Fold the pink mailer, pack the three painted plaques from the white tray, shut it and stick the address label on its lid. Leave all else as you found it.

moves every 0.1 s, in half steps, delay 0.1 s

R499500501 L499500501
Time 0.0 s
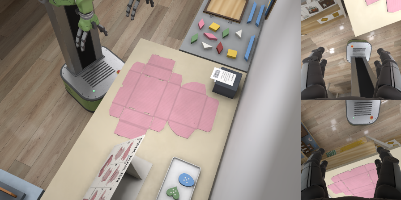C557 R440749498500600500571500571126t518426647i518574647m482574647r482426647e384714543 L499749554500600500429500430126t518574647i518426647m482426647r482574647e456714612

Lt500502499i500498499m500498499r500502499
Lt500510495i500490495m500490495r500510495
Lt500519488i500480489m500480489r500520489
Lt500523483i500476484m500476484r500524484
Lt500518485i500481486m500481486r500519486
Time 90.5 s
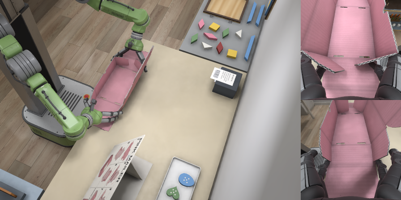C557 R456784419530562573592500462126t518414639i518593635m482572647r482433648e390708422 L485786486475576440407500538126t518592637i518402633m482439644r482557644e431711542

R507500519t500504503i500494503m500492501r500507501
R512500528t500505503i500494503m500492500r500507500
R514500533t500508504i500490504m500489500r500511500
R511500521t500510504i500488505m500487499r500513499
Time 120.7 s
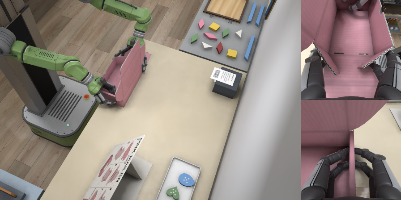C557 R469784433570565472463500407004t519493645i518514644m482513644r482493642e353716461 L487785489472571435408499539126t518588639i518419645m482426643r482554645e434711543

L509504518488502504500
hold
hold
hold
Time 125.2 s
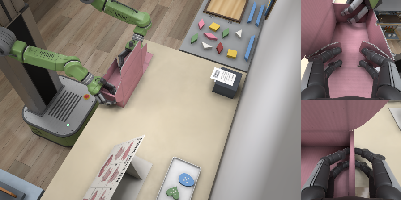C557 R469784432570565472462501408004t519493645i518514644m482512644r482492642e353716461 L483783479469562428409501541050t518534646i518468646m482468646r482532646e436711541

Lt500504501i500495501
Lm500497500r500503500
Li500497500m500498500
Lt500502500i500497500m500498500r500502500
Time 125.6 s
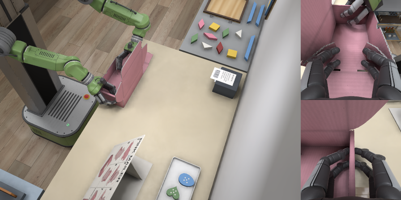C557 R469784432570565471462501408004t519493645i518514644m482512644r482492642e353716461 L482783478469562428409501540056t518537647i518465647m482463647r482537647e435711540

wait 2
Lm500499500r500501500
L500500500
hold
L500498500i500497500
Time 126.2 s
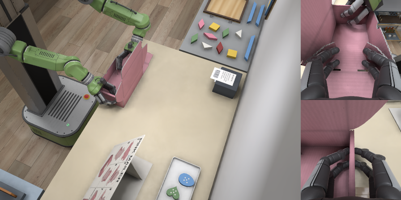C557 R469784432570565471462501408004t519493645i518514644m482512644r482492642e353716461 L482783478469562428409501540058t518538647i518464646m482462647r482538647e435711540

Lm500499500
hold
L501500502
R495510498 L518498536
R495508498 L537496578501500502500
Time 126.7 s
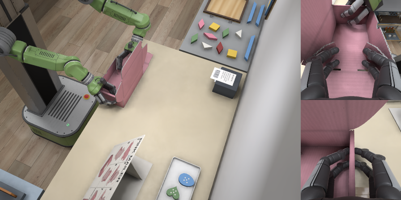C557 R469784432570565471462501408004t519493645i518514644m482512644r482492642e353716461 L482783478469562428409501540059t518538647i518463646m482461647r482538647e435711541

R495508498 L538494593504494504500t500501500
R493508499 L528494587510486511500t500501500m500499500r500501500
L508494570517472521500t500501500i500499500
L494492546521466523500t500501500
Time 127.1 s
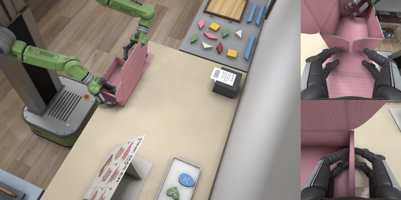C557 R469784432570565471462500408004t519493645i518513644m482512644r482492642e353716461 L490782496470562428407496535062t518539646i518461646m482461647r482539647e440708547

R490508498498500496500 L489496519514478515500r500501500
hold
hold
hold
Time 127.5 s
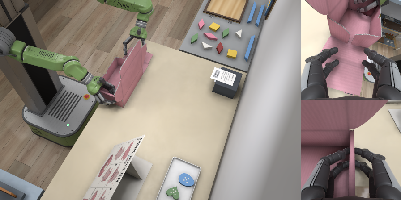C557 R468784432571564471462500408004t519493645i518514644m482512644r482492643e352717461 L490781502475566430403483518063t518539646i518461646m482461647r482539647e436708550

R500500500500500500500
hold
hold
Rt500511494i500490496m500488495r500509496
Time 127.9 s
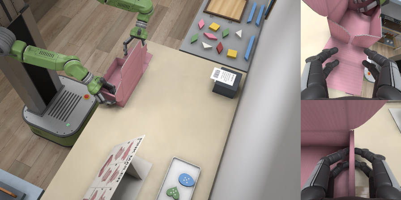C557 R468784432570565471462500408004t519493645i518513644m482512644r482492643e353716461 L490782502474566430403482519063t518540646i518460646m482461647r482540647e436708549

hold
L498498501500498500500
R497504499500498496500 L499500503504494503500
R495508498 L496500506506488508500
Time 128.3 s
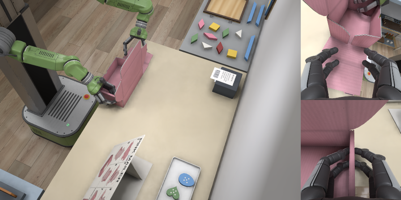C557 R468784432570565471462500408004t519493644i518514644m482512644r482492643e352716461 L490782502475566430403482518063t518540646i518460646m482461647r482540647e435708550

R493508499 L492496520516474519500
R493508499499498498500 L488494533525458528500
L484494539530450532500
R491508500 L482492540530450532500
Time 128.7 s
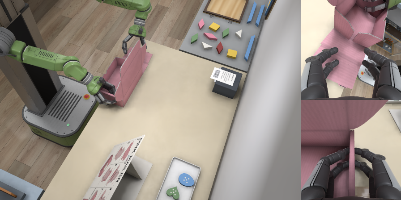C557 R468784432571564472463500407004t519493644i518514644m482512644r482492643e352716461 L488781508480573434406466490063t518540646i518460646m482461647r482540647e428706551

L484492539528452533500
R489510501 L484494539528450533500e475492504
R489510501499498498500 L484494539530450532500e476498501
L484492539531450534500
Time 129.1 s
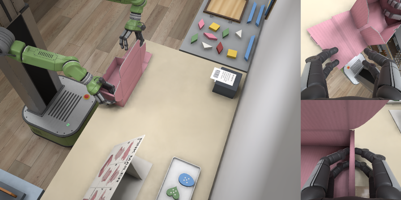C557 R468784433572564472463500407004t519493644i518514644m482512644r482492643e352716461 L486780516484581443425453454063t518540646i518460646m482461647r482540647e423704552

R488512499 L486492539529450535500
R491514500 L487494536527454531500
R491516500 L491496522518472518500e498496501
hold
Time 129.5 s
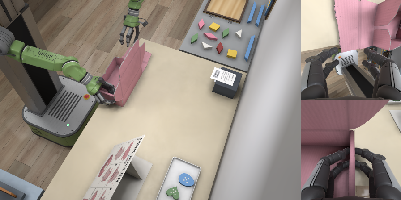C557 R468784433572564472464500407004t519493644i518514644m482512644r482492643e352716461 L483779525482588455461452421063t518540646i518460646m482461647r482540647e420700552

L497500499501500502500
R490514498
L499502498t500497500i500503500m500503500r500497500
L498518496i500504500m500504500r500496500
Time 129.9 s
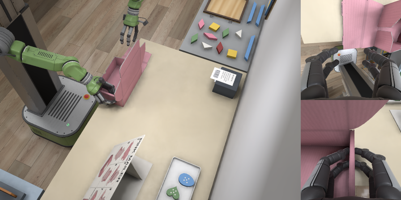C557 R468784433572564473464500407004t519493644i518514644m482512644r482492643e352716461 L482779526482588457466453419063t518540646i518460646m482461647r482540647e420701552

L495536494t500493499i500510499m500510499r500490499
L495546494t500499500i500501500m500501500r500499500
L495544489i500499500m500499500r500501500
L486526469t500502501
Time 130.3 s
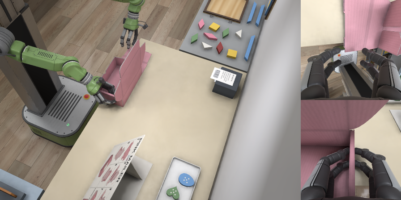C557 R468784433572564473464500407004t519493644i518514644m482512644r482492643e352716461 L482786525481588457466453419052t518534646i518467646m482467646r482533646e422704552

L477502451r500501500
L478470455
L484440468
L487420471e473480496
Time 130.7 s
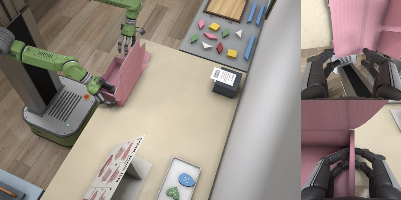C557 R468784433572564473464500407004t519493644i518514644m482512644r482492643e352716461 L478785516482589457466454418057t518536647i518463646m482464646r482536646e417702549

L486414467e471490497
Re494504501 L484414459i500502500e473500496
L479418450i500503500
Ri500488495r500510495 L474426439i500505500
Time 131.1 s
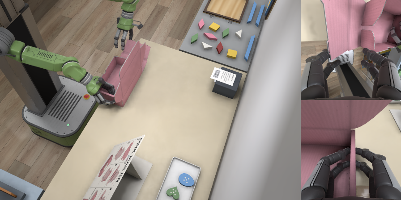C557 R468784432572564473465500407004t519494644i518515644m482512644r482492643e352716461 L475769510482589457466454418060t518536647i518461646m482464646r482536646e411701548

L470438432
L467452425i500506500
L466466419
L464488415
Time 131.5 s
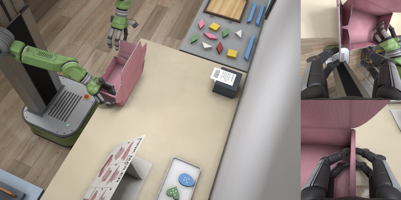C557 R468784432572564473465501406004t519494644i518515644m482512644r482492642e352716461 L469756495482589458466454418058t518536647i518463647m482464646r482536646e407697546

L464508415i500504500
L466532423
L472548436
L483536462
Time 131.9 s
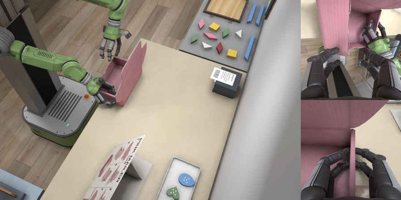C557 R468784433572564473465500406004t519494644i518514644m482512644r482492642e352716461 L461759476482589458466454418057t518536647i518464647m482464646r482536646e407700542

L495510494
L515474539i500501500
L532452580
L544458605i500498500
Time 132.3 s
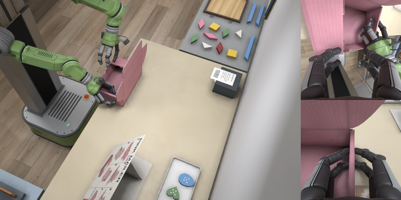C557 R468784433572564473464500407004t519493644i518514644m482512644r482492642e352716461 L461759476482589457466453418052t518536647i518468646m482464646r482536646e407700542

L551478615i500497500
L559492613i500497500
L567500610501500497500
L577514600497494490500i500498500
